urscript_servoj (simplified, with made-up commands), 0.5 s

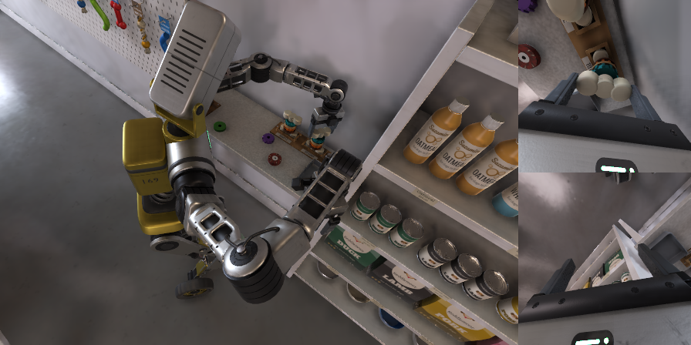R joints -19 127 38 109 -53 90 -142, 365 -289 260, 0 0 -100, 0 100 0, 110. L joints 99 13 -101 51 102 -89 -50, 583 111 117, 0 0 -100, 100 4 0, 87. Torso joints 369. Base. Camera 53 -572 925, 23 53 -81, 96 -25 11
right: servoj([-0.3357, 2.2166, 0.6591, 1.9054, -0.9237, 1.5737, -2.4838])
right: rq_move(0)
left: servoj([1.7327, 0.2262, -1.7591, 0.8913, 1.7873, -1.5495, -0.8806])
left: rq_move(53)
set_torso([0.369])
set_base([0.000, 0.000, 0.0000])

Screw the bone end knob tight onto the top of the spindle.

right: servoj([-0.3345, 2.2166, 0.6594, 1.9049, -0.9231, 1.5751, -2.4841])
left: servoj([1.7372, 0.2263, -1.7754, 0.8943, 1.8006, -1.5398, -1.2166])
left: rq_move(26)
set_base([0.000, 0.000, -0.0003])
